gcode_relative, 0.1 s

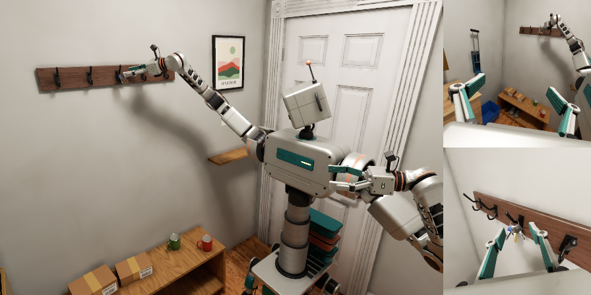R 608 -710 1238, 62 -75 -20, -71 -66 26, 61. L 375 301 951, 49 -87 -9, -87 -49 -8, 144. Camera 1151 666 1350, -60 -71 -35, -76 65 0

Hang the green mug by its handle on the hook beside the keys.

T1 G91 G1 X-3.5 Y12.3 Z1.9
